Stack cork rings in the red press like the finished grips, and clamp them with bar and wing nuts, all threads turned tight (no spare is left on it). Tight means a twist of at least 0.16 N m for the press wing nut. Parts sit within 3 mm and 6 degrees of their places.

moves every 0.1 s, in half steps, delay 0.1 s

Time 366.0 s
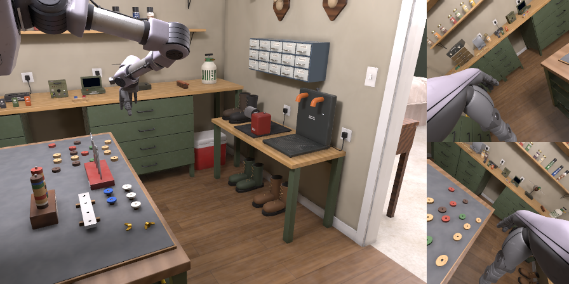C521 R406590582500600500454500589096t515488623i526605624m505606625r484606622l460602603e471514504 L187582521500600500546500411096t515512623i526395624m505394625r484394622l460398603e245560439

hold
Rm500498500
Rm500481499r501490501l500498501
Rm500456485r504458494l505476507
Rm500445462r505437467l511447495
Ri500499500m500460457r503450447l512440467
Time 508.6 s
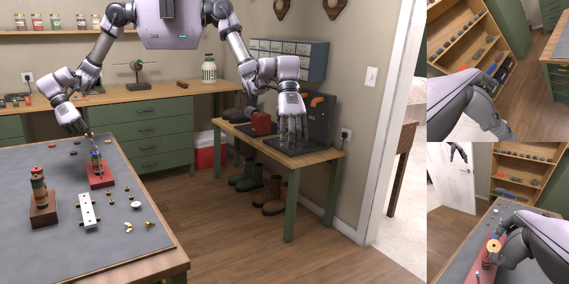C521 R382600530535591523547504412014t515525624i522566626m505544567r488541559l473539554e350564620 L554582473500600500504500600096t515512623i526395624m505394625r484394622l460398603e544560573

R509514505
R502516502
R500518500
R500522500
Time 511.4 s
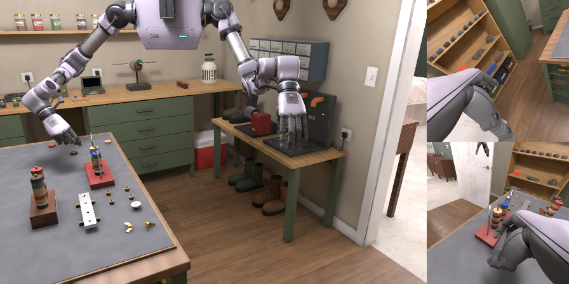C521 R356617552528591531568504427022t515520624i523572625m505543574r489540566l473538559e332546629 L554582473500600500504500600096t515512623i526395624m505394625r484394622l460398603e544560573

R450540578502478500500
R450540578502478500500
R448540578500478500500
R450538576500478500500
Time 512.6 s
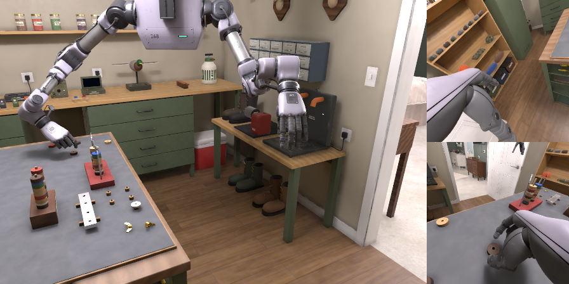C521 R337632581519590539585505447022t515520624i523572625m505543574r489540566l473538559e329542633 L554582473500600500504500600096t515512623i526395624m505394625r484394622l460398603e544560573

R509526493498498500500
R510530495
R504528498500500500500t501502500
R502520498t501505500i500496500
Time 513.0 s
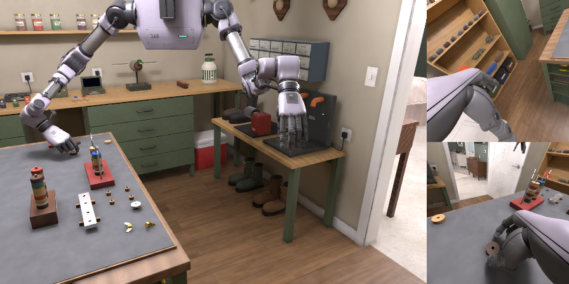C521 R339638580519590538585504448022t515521624i523572625m505543574r489540566l473538559e334548632 L554582473500600500504500600096t515512623i526395624m505394625r484394622l460398603e544560573

R502510498t500505500
R498504500t500505500i500496500
Rt500505500i500496500
R500500500t500501500i500499500
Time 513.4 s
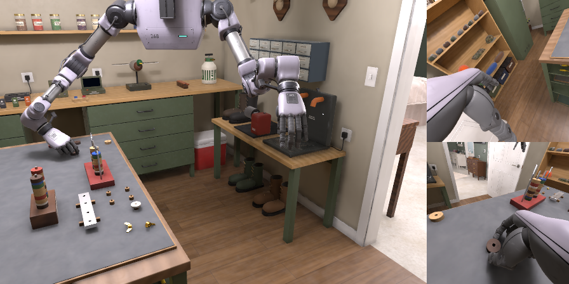C521 R339639579519590538585504448015t515526625i522568625m505543574r489540566l473538559e336550631 L554582473500600500504500600096t515512623i526395624m505394625r484394622l460398603e544560573

Rt500505499i499496499m500500499r500500499l500500499
Rt501509498i500492498m500500497r500500497l500500497
R500492500t501506499i500495499
R500482500m500500497r500500497l500500497
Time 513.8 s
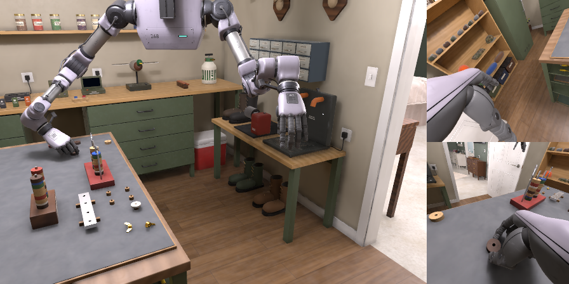C521 R339639579519590538585504448013t515527624i522567625m505543572r489540563l473538557e335549631 L554582473500600500504500600096t515512623i526395624m505394625r484394622l460398603e544560573

R500462498i500495499m500500497r500500497
R505446491500502500500m500500497l500501498
R521442468500508500500m500500497r500501498
R542448441500514500500i500494499l500501499
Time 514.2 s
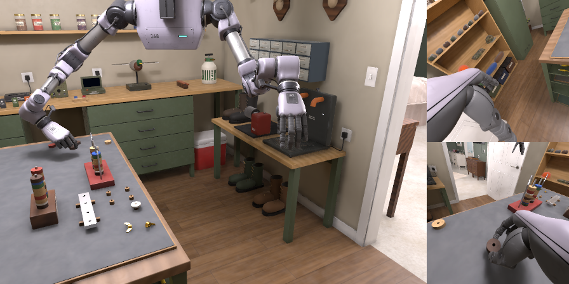C521 R341628576519591538584505446014t515527625i522567625m505543568r489541560l473538555e329541633 L554583473500600500504500600096t515512623i526395624m505394625r484394622l460398603e544560573

R553456426500518498500m500501499r500501499
R552462424500518498500
R554464424500518500500
R554464422500518500500
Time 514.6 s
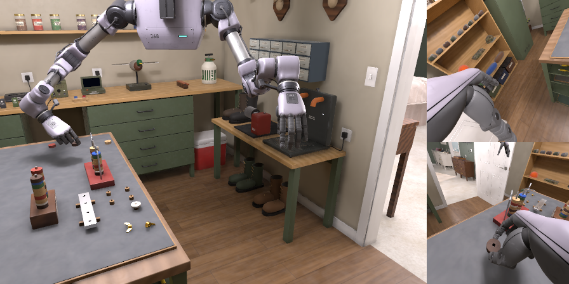C521 R353619560524590535576505435014t515527625i522567626m505544567r488542559l473539554e330544630 L554582473500600500504500600096t515512623i526395624m505394625r484394622l460398603e544560573

R554466422500518500500
R554466422498518500500
R556464422498518498500
R554464424500518500500
